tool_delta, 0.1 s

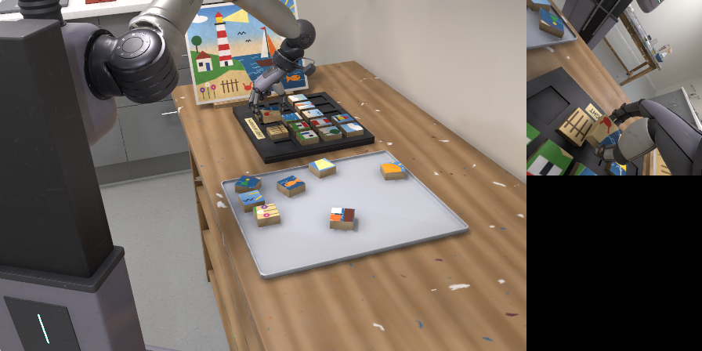R -12 538 1236, 7 99 10, -98 9 -15, 39, tips 12 13 105, 20 65 105, 5 65 106, -8 36 47. Base. Camera 610, -3 51 86, 100 5 0

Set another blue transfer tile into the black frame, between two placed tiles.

R475497509500497486485t501511498i499494499m500495499r500500500
